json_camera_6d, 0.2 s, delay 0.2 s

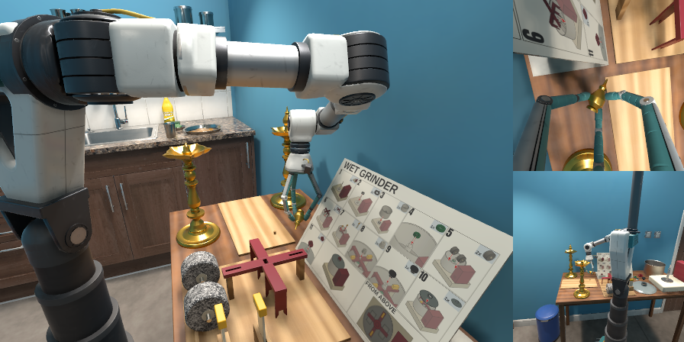R 130 143 874, 0 98 21, -93 -8 36, 29, tips 0 -24 199, 18 10 199, -15 9 198. Base. Camera 509, -5 -94 -35
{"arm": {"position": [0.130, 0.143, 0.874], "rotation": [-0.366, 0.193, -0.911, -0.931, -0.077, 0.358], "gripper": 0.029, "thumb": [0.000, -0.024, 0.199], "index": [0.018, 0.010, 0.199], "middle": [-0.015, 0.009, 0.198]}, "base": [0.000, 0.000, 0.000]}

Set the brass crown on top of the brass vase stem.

{"arm": {"position": [0.155, 0.134, 0.902], "rotation": [-0.773, 0.104, -0.625, -0.630, -0.234, 0.740], "gripper": 0.014, "thumb": [0.000, -0.009, 0.195], "index": [0.006, -0.002, 0.194], "middle": [-0.004, -0.002, 0.193]}, "base": [0.000, 0.000, 0.000]}
